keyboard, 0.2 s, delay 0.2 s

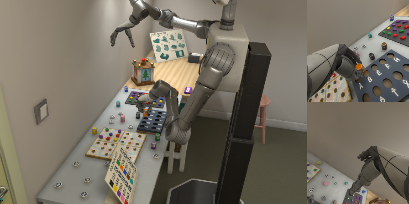R -158 494 1624, 0 100 0, -98 0 18, 104, tips 9 -10 133, 25 112 135, 7 113 135, -11 113 131. L -13 876 1522, 4 99 13, 93 1 -36, 21, tips 16 -32 134, 26 -70 135, 7 -68 135, -11 -47 60. Base. Camera 990, 2 47 88, 100 -4 0

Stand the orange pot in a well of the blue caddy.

L> d26 f5 w22 e2 x15
